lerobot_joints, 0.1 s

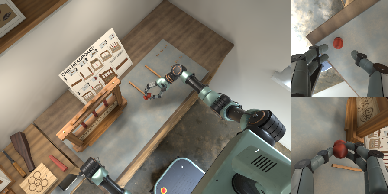R joints 23 17 58 71 -76 -45, 589 -208 113, 28 77 -58, 81 14 57, 22, tips 0 -20 144, 12 19 146, -12 19 146. L joints 16 9 88 9 -104 144, 507 290 108, 1 -1 -100, 81 -58 1, 47, tips 0 33 146, 12 -32 147, -12 -32 147. Torso joints 881. Base. Camera 268 199 1415, 24 -27 -93, -76 -65 0
{"right_j1.pos": 22.8, "right_j2.pos": 17.0, "right_j3.pos": 58.4, "right_j4.pos": 71.3, "right_j5.pos": -76.3, "right_j6.pos": -44.6, "right_grip.pos": 17, "right_thumb_x.pos": 0.0, "right_thumb_y.pos": -19.8, "right_thumb_z.pos": 144.4, "right_index_x.pos": 11.5, "right_index_y.pos": 19.3, "right_index_z.pos": 146.0, "right_middle_x.pos": -11.5, "right_middle_y.pos": 18.9, "right_middle_z.pos": 146.0, "left_j1.pos": 16.5, "left_j2.pos": 8.7, "left_j3.pos": 87.7, "left_j4.pos": 9.2, "left_j5.pos": -103.6, "left_j6.pos": 144.3, "left_grip.pos": 38, "left_thumb_x.pos": 0.0, "left_thumb_y.pos": 32.9, "left_thumb_z.pos": 145.8, "left_index_x.pos": 11.5, "left_index_y.pos": -31.6, "left_index_z.pos": 146.8, "left_middle_x.pos": -11.5, "left_middle_y.pos": -31.7, "left_middle_z.pos": 146.8, "t1.pos": 881.2, "forward.pos": 0.0, "left.pos": 0.0, "turn_left.pos": 0.0}

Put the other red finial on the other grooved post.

{"right_j1.pos": 22.8, "right_j2.pos": 17.0, "right_j3.pos": 58.5, "right_j4.pos": 71.3, "right_j5.pos": -76.4, "right_j6.pos": -44.6, "right_grip.pos": 5, "right_thumb_x.pos": 0.0, "right_thumb_y.pos": 1.2, "right_thumb_z.pos": 135.4, "right_index_x.pos": 11.5, "right_index_y.pos": 0.3, "right_index_z.pos": 139.0, "right_middle_x.pos": -11.5, "right_middle_y.pos": -0.1, "right_middle_z.pos": 139.0, "left_j1.pos": 16.0, "left_j2.pos": 8.6, "left_j3.pos": 86.8, "left_j4.pos": 8.6, "left_j5.pos": -102.5, "left_j6.pos": 144.0, "left_grip.pos": 38, "left_thumb_x.pos": 0.0, "left_thumb_y.pos": 33.3, "left_thumb_z.pos": 145.9, "left_index_x.pos": 11.5, "left_index_y.pos": -32.4, "left_index_z.pos": 146.9, "left_middle_x.pos": -11.5, "left_middle_y.pos": -32.5, "left_middle_z.pos": 146.9, "t1.pos": 881.3, "forward.pos": -0.1, "left.pos": -0.1, "turn_left.pos": 0.0}
